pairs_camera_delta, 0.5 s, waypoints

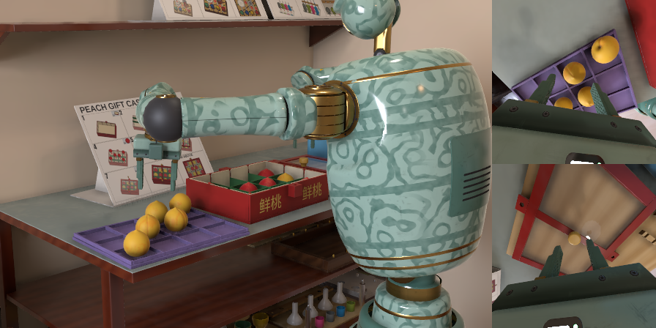R 189 -65 2182, 0 97 23, 100 1 -1, 46. L -219 51 1641, -6 96 29, 100 6 3, 68. Base. Camera 523, 0 -97 -22

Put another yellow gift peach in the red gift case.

R: position x=+0 y=+0 z=+0 | L: position x=-1 y=+53 z=+10 rotation rx=-0.2 ry=-0.2 rz=+0.5 | base forward=+0 left=+0 turn_left=+0.0
